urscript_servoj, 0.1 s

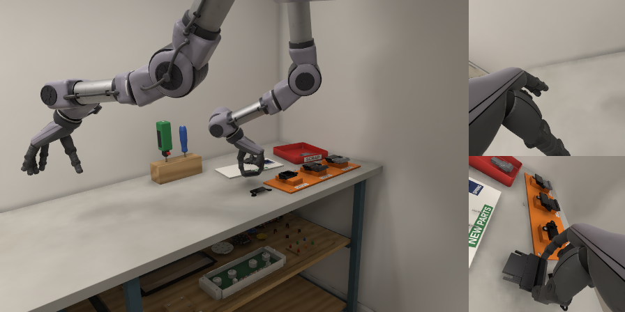R joints -13 12 78 1 -101 162, 169 -416 856, 0 1 -100, -96 -28 -1, 30, tips 14 14 124, 23 73 125, 5 44 63, -12 42 56, -27 39 51. L joints 29 -15 55 160 49 -169, 623 5 996, 0 0 -100, -100 0 0, 96, tips 15 12 123, 26 -105 124, 5 -106 125, -16 -106 122, -40 -102 103. Torso joints 788. Base. Camera -12 842 1298, 18 -94 -29, -98 -18 -3
servoj([-0.2273, 0.2047, 1.3672, 0.0227, -1.7557, 2.8325]) # right
rq_move(176) # right
set_thumb([0.014, 0.014, 0.124]) # right
set_index([0.023, 0.073, 0.125]) # right
set_middle([0.005, 0.044, 0.063]) # right
set_ring([-0.012, 0.042, 0.056]) # right
set_little([-0.027, 0.039, 0.051]) # right
servoj([0.5059, -0.2623, 0.9622, 2.7926, 0.8484, -2.9426]) # left
rq_move(0) # left
set_thumb([0.015, 0.012, 0.123]) # left
set_index([0.026, -0.105, 0.124]) # left
set_middle([0.005, -0.106, 0.125]) # left
set_ring([-0.016, -0.106, 0.122]) # left
set_little([-0.040, -0.102, 0.103]) # left
set_torso([0.788])
set_base([0.000, 0.000, 0.0000])

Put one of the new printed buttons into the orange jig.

servoj([-0.3336, 0.2131, 1.5152, -0.0026, -1.7909, 2.8110]) # right
rq_move(216) # right
set_thumb([0.016, 0.029, 0.122]) # right
set_index([0.022, 0.058, 0.122]) # right
set_middle([0.005, 0.045, 0.063]) # right
set_ring([-0.012, 0.044, 0.055]) # right
set_little([-0.027, 0.040, 0.051]) # right
servoj([0.5044, -0.2628, 0.9636, 2.7919, 0.8487, -2.9427]) # left
